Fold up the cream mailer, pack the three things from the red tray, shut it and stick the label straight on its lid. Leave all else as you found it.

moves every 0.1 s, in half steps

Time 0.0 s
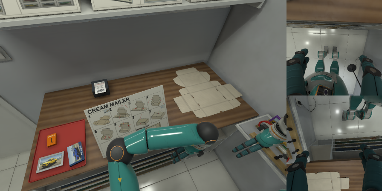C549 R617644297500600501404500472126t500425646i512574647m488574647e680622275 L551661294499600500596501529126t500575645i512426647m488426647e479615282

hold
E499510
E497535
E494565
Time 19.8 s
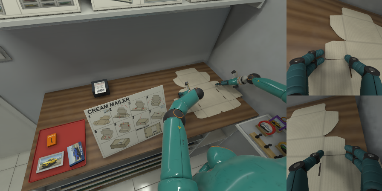C549 R659685437465575556591515538053t500465645i512534647m488536646e686618334 L578683411502574568594477523052t500535645i512466647m488467647e530620317

R473508468494494501500 L481502459498494499500m500498500
R472508470494494500500 L481502459496494499500
R470508471494492500500m500497500 L482502461496494499500m500497500
R470508471492492500500m500496500 L482502461495494497500
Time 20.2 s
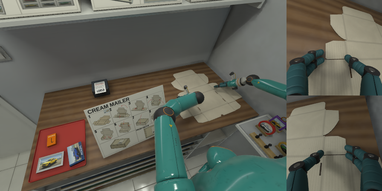C549 R653685431463577552590515541054t500465645i512534647m488537647e689615332 L574683402499575566593477528052t500535645i512466647m488466646e520618318

R468508471490492501500 L482502461493494498500
R466508474492492500500m500496500 L480502462491494498500
R467508476491492498500 L480502462491494498500
R468506473489492497500m500496500 L480502462491494498500m500497501
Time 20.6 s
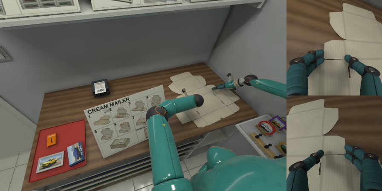C549 R647685426462580546588516545053t500465645i512534647m488535647e689613332 L570684393497578562592477533052t500535645i512466647m488466646e512616318

R468506471489492497500 L480502462489494499500
R470506473489492497500 L482502463489494499500
R472506470487492497500m500498499 L482502461487494499500
R474506470487494497500 L484502461487494497500
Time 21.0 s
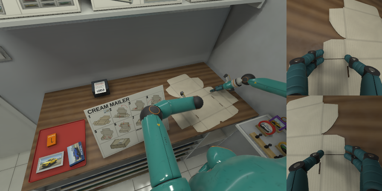C549 R641686420462584538586516549052t500465645i512534647m488533647e688611333 L565684384495583556590479539053t500535645i512466647m488465647e506614317

R475506467488494495500 L486502460486496495500m500498500
R479504466488494495500m500499500 L486502460487496497500
R481504466486494495500m500500501 L488502462487496497500
R486504471488496495500 L491502465489496497500
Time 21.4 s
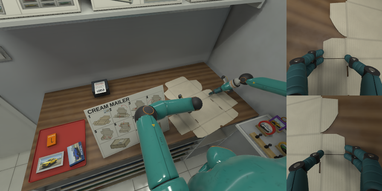C549 R637686413464588530584517551052t500465645i512534647m488533646e688609333 L562684375496588548588481543053t500535645i512466647m488465647e501613316

R490504476491496496500m500501501 L493502471491498496500m500499500
R490506478491496496500 L494502475491498498500
R490506478491498496500 L494502477491498498500m500499500
R490506478491498496500m500501500 L494502477491498498500
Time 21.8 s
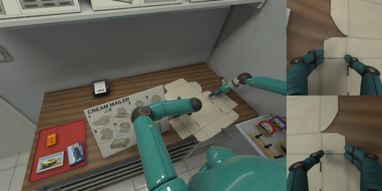C549 R635686409467591524584517552052t500465645i512534647m488534647e688607333 L561684369497591542587482546053t500535645i512466647m488465647e498613315

R492506477493498498500 L494502477491500498500
R494506485496498499500 L497502486
L499502496498500499500m500500501
Rm500500501
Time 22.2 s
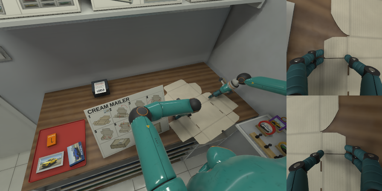C549 R633686406468592521583517553053t500465645i512534647m488535646e688607333 L560684366498592538587483547053t500535645i512466647m488465647e496613314

Lm500501500
R499502496498500499500t500497500i500503500m500503501 L504498499500498500500t500501500i500499500m500500499
R490486484494502493500 L518478491500488494500
R480470470493502487500t500496500i500504500m500505500 L538458478500478485500t500502500i500498500m500498500
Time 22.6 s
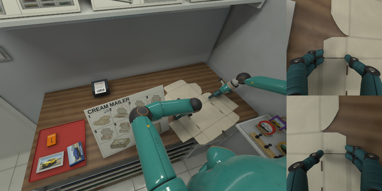C549 R633685405470594519584516552056t500463645i512536647m488537647e687606334 L562683365498593538584481550053t500536645i512465647m488465646e496613314

R470470448491500482500t500496500i500505500m500506500 L558466460499468480500e524492506
R461486429488500476500t500496500m500504500 L575488448498460478500t500503500i500497500m500497500
R456500425487500474500t500494500i500506500m500504500e479480516 L580500442500458475500m500498500
R456510425488500476500t500496500i500504500e473488522 L580502442500458475500t500503500i500497500m500497500
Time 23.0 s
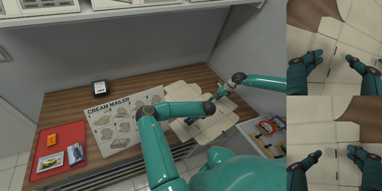C549 R625681391486598513586506551066t500458645i512541647m488542647e685600335 L577678355503592538563469571058t500538645i512463647m488463646e503614316

R455522429490500478500t500494500i500506500m500505500 L578498443500456475500
R457528437491500482500t500496500i500504500 L580496442499456473500t500503500i500497500m500497500
R474530461495500489500 L580500442499458473500
R490522486 L579502445500458475500t500503500i500497500m500497500
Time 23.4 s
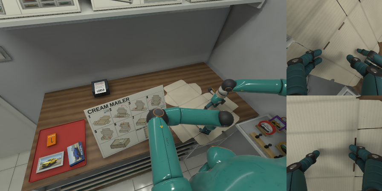C549 R617686379499600508586497551076t500453645i512546647m488546647e679601340 L594678342508591540531459586064t500541645i512460647m488460646e516621317

R500520498 L572510459500456475500
R502520500498500500500 L563520473499454473500t500503500i500497500m500497500
R502524500 L558526483499454473500
R502530500 L555530488498458476500
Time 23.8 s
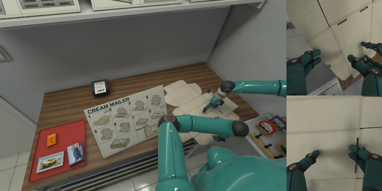C549 R617687378499600508586497550076t500453645i512546647m488547646e678602340 L609681335511589544492457590069t500544645i512457647m488457646e528630315

R502532500 L536532497498476484500
Rm500499501 L516534506500492494500
Rt500499501 L502530516
L497524519
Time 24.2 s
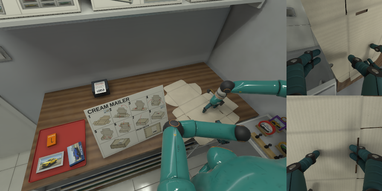C549 R617687378499600507586497551076t500454645i512546647m488548646e678603341 L614688335513589545479458588070t500544645i512457647m488457646e532636312

Rt500498501 L496514516
Rm500498502
L501500504
hold
Rt500498502m500497503
hold
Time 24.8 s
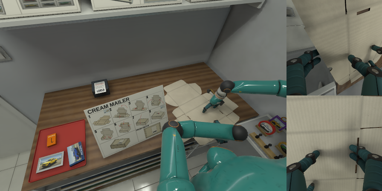C549 R617687378499600507586497551076t500453645i512546647m488547646e678603341 L613690337513589545479458588070t500544645i512457647m488457646e532637312

Rt500497502 L500500506
L500500508
hold
Rt500497500
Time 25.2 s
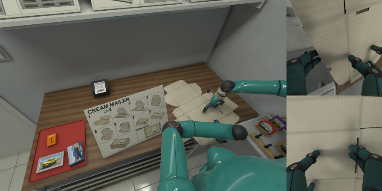C549 R617687378499600507586497551076t500453646i512546647m488547647e678602341 L613690337513589545479458588070t500544645i512457647m488457646e532636312

hold
hold
L493500512
Rm500498501 L487500522
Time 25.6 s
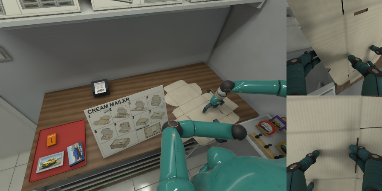C549 R617687378500600507586497550076t500453646i512546647m488546647e678603341 L612690338513588545479458588070t500544645i512457647m488457646e531636312

L484500527
L484498525498498500500
R502532500t500497500 L489486515496494499500
L492470510493492498500
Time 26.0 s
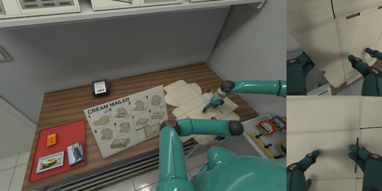C549 R617687379499600507586497550077t500452645i512546647m488546646e678603341 L610688341512589543476460589073t500544645i512453646m488456646e529636313

L492464510491492496500i500505500
L491462513488490495500
L488464516488488495500i500506500
L487464520490486492500i500506500
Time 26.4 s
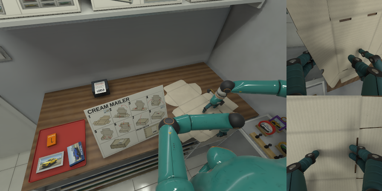C549 R617687379500600507586497550077t500452645i512546647m488546646e678603341 L608680343513592538468468589072t500544645i512455646m488455647e527633314

Rt500498501 L483468523490486492500
Rm500499502 L482472525489486490500i500505500m500502500
L478478528489486490500m500503500
L477482531489484490500i500505500
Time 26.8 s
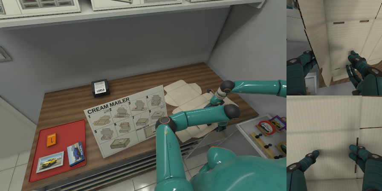C549 R617687379499600507586497550077t500452646i512546647m488546646e678602341 L604675347515593533457476587073t500544645i512455647m488454647e524632315

Rt500498501 L476486533491484490500i500506500m500504500
L474490536493486489500
L476496535496492493500i500507500m500505500
Rm500499502 L477500537497496497500
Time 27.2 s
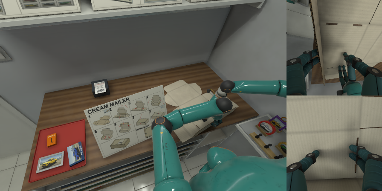C549 R617687379499600507586497550077t500453646i512546647m488546647e678602341 L599673353518593530448483584073t500544645i512454647m488455647e520632314

Rt500498500 L477506539i500508500m500505500
L477510539m500505500
L478516537i500509500
Rm500500501 L482520534
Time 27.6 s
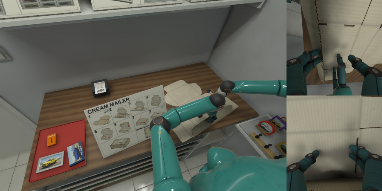C549 R617687379500600508586496550077t500452645i512546647m488546647e678602341 L595674360519594530448484584071t500544645i512454647m488459647e517632314

L488516524i500510500
Lm500499500
Li500511499m500497500
hold
Li500512499
hold
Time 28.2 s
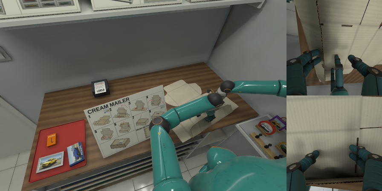C549 R617687379499600507586497550077t500453645i512546647m488546646e678603341 L595675361519594530448484584071t500544645i512455647m488457647e517632314

Li500512499
L496508507
Rm500500502
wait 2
Rt500499501 Li500512500
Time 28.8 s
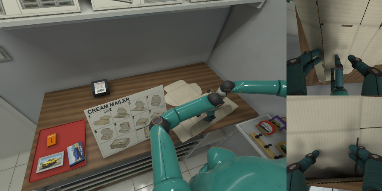C549 R617687379500600508586497550076t500453645i512546647m488546647e678603341 L595675361519594529448484584071t500544645i512456646m488457647e517632314

hold
hold
Rt500498501
Li500513499
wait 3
L509496485
L523486463
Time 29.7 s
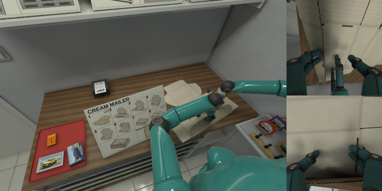C549 R617687379499600507586497550076t500453646i512546647m488547647e678603341 L595674360519594530448484584069t500544645i512460646m488457647e517632314

L535490450503504503500
L535500450503506505500t500496500m500503500
L526506464500504506500
Rt500497500 L516508481496500507500t500493500m500505500
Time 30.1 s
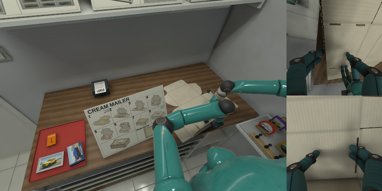C549 R617687379499600507586497550076t500453646i512546647m488547647e678603341 L602673350517594531450481585062t500542645i512467646m488459647e521632315

Rm500499501 L510508489495498505500t500494500i500502500
R502528500 L509508487495498505500t500492499i500506500m500507499
R501506496 L509508487495498505500t500492499i500507500m500508499
R503482495 L510508489495498505500t500491499i500508499m500508499
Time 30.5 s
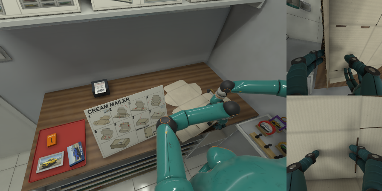C549 R617687378500600507586497551078t500451646i512546647m488547647e678602341 L604675346512595528450482585048t500533644i512472646m488465646e525632315

R514466505t500499500 L509506487495498505500t500491499i500508499m500508499
R526458514t500501500 L510506483495498505500t500491499i500509499m500508499
R538468519t500502500m500500499 L510508483495498505500t500491499i500509499m500508499
R539476525 L509510485495498505500t500491498i500508499m500509499
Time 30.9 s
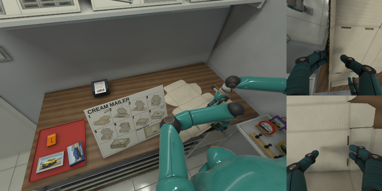C549 R622679381499600507586497551078t500451646i512546647m488546647e682598337 L606675343508597525449482584028t500523643i512481645m488475645e529631314

R527488518m500501499 L504508493497498503500t500502502i500495502m500500502
Lm500499502
hold
Lt500498501i500503501m500503500
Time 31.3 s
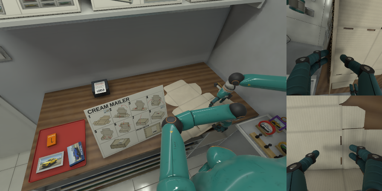C549 R626677383499600507586497551077t500452646i512546647m488546647e684597336 L606676342506597524449483584030t500524645i512477646m488476647e531631314

Lt500496500m500505500
Lt500495500i500505500m500505500
R500504500 Lt500495500i500506500m500505500
Lt500496500i500506500m500505500
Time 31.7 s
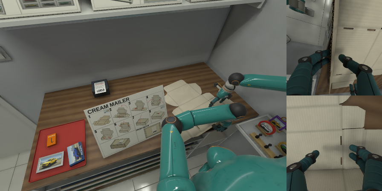C549 R626677383499600507586497551077t500452646i512546647m488546646e683598336 L606676342506597524449483584020t500519645i512483647m488481647e531631314

Lt500495500i500506500m500505500
Lt500495500i500506500m500505500
Lt500495500i500506499m500505500
Lt500495500i500506499m500505500
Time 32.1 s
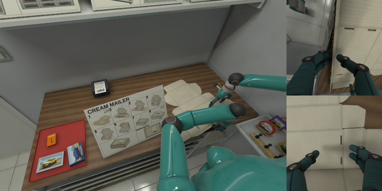C549 R626677383499600507586497551077t500452646i512546647m488546646e683598336 L606676342506597524449483584008t500513645i512489647m488487647e531631314

Lt500495500i500506499m500505500
Lt500495500i500505500m500505500
Lt500495500i500501500m500505500
Lt500499500i500501500m500501500
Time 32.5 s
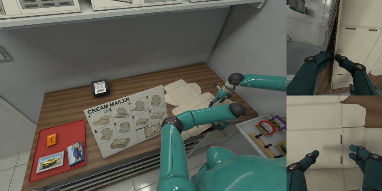C549 R626677383499600507586497551077t500452646i512546647m488546646e683598336 L606676342506597524449483584000t500509646i512493647m488491647e531631314

Lt500488494i500511495m500509496
Lt500477486i500520489m500519490
Lt500470478i500526484m500525485
Lt500471480i500525485
hold
Li500525486
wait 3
L500500498
L501502496
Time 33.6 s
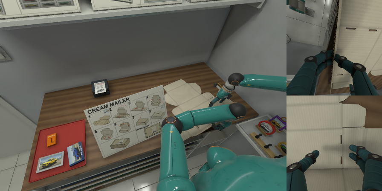C549 R626678383499600507586497551077t500452646i512546647m488546646e683598336 L606676342506597524449483584000t500507644i512494646m488493646e531631314

L501502496
hold
hold
R508498514495520512500t500502500i500498500m500497500 L503500489
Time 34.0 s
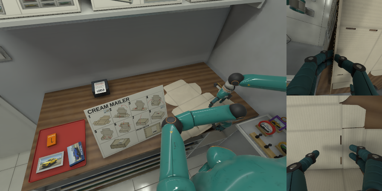C549 R626678383499600507586497551077t500452646i512546647m488546646e683598336 L606677342506597524449483584000t500507644i512494646m488493646e531631314

R514498529489542521500t500503500i500497500 L507500478
R520498536488550526500t500515499i500489500m500488500e510502491 L508500473
R518498537488548526500t500506500i500495500m500495500e510502491 L508502473
R518496537488548526500t500504500i500495500m500495500 L508500473
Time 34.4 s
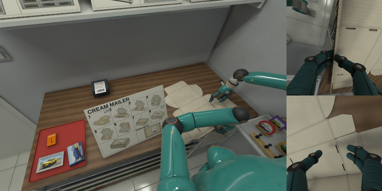C549 R629677390483598502597517519060t500462645i512539647m488539647e686598334 L608676337506597524449482584000t500507644i512494646m488493646e532632314

R517500533486550524500t500504500i500496500m500496500 L507502471
R512494530485550520500t500516497i500488498m500488498 L508500473
R506498523479548514500t500503500i500498500m500498500 L508500473
R501498518473548509500t500513497i500488498m500489498 L501500473
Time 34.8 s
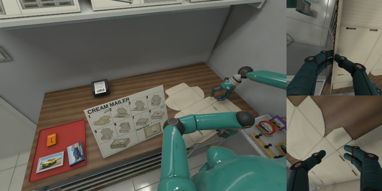C549 R631676396468595499593531479044t500471644i512532646m488531646e686601335 L609677331506597524449482584000t500507644i512494646m488493646e533633313

R500498515470548506500t500494501i500503501m500503501 L492500475
R500498515470548504500 L484500479500502498500
R500500515470548504500 L480500485
R500498515470548504500 L477500489498504500500
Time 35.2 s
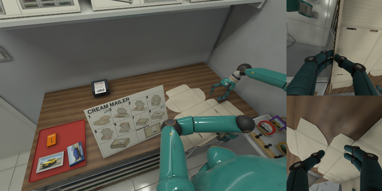C549 R631676399463592490577525441050t500466645i512534647m488533647e681604338 L606677326507597524449483585000t500507644i512494646m488492646e530635313

R500498515468548504500 L475500492
R497498513469548506500 L484500494500502500500
R499500513472544505500
R500500508482526503500
